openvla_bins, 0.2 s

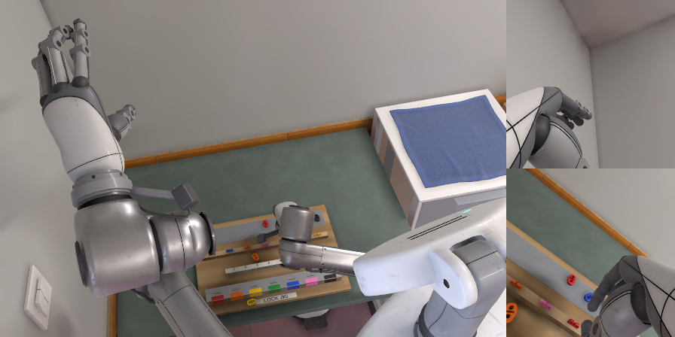R 85 180 1378, 8 65 76, -16 -74 65, 5, tips 17 36 122, 19 66 124, 7 47 80, -10 43 72. L -184 -118 622, -3 -64 77, 44 68 58, 104, tips 9 10 133, 25 -112 135, 6 -113 135, -11 -113 131. Base. Camera 1235, -8 -65 -76

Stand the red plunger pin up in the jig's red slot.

127 133 135 127 128 128 11 128 128 128 128 128 128 128 128 128 128 128 128 128 128 128 128 128 128 255 128 128 128 128 128 128 128 128 128 128 128 128 128 128 128
